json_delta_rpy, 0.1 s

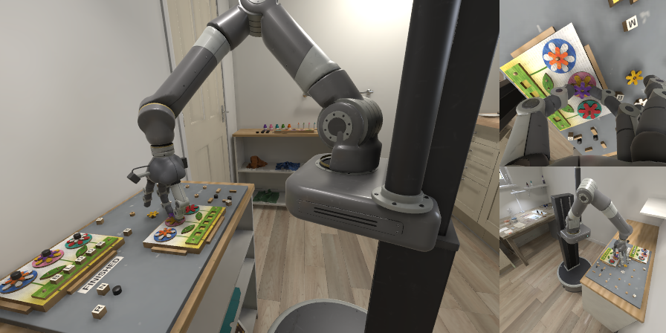R 490 216 68, 1 0 -100, 98 -18 1, 26, tips 0 -27 175, 30 110 168, 0 22 178, -30 111 167. Base. Camera -38 593 401, 52 -79 -32, -84 -54 -5

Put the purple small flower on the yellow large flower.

{"arm": {"position": {"x": 0.1, "y": -0.4, "z": -1.0}, "grip": 0.07}}
